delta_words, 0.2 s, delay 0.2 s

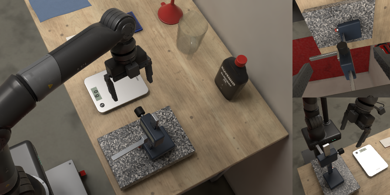R 8 912 474, 18 94 -29, 85 0 53, 110. Camera 2144, 5 90 44, 100 -5 0

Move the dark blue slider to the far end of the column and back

R left 7 up 16 away 12 tipaway 0
